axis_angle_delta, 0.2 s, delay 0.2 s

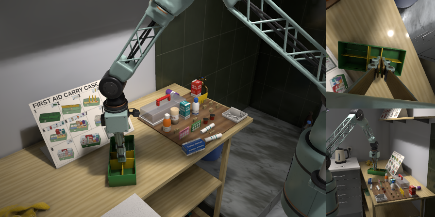R 632 545 78, -1 0 -100, -80 60 0, 2. Camera -123 1015 847, 62 -58 -52, -69 -73 0

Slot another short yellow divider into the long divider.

position: 0.0 0.0 -0.4; rotation: 0.38 -0.92 -0.02 0.3; gripper: 0.0
